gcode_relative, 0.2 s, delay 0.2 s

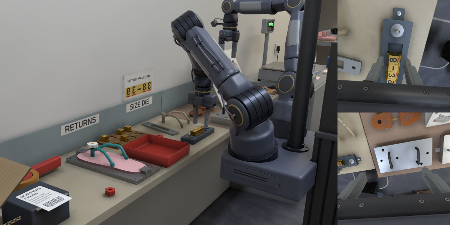R 443 -365 1101, 0 0 -100, 0 -100 0, 110. L 395 -78 860, 0 0 -100, -99 -10 0, 39. Camera -426 1311 1351, 56 -78 -27, -81 -59 4

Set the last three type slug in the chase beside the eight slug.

T2 G91 G1 X22.1 Y22.6 Z6.2 A-0.7 B1.8 C18.0 S39.3
